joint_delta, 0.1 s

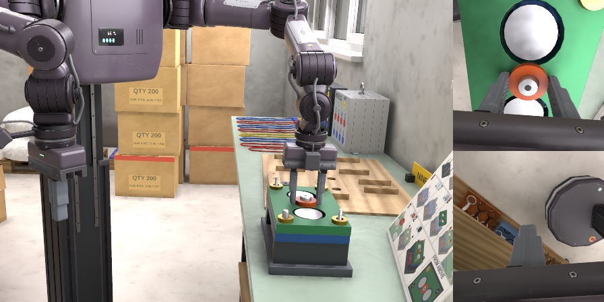R joints 102 71 -120 122 -72 -6 49, 369 -301 167, 0 0 -100, -100 0 0, 0. L joints 88 31 -111 77 -69 3 90, 545 191 122, 0 0 -100, 73 68 0, 47. Torso joints 846. Base. Camera 1102 -676 491, -66 71 -26, 73 69 3

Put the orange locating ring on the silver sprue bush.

R500500500500500500500501 L500500500502499500502513 B500500500
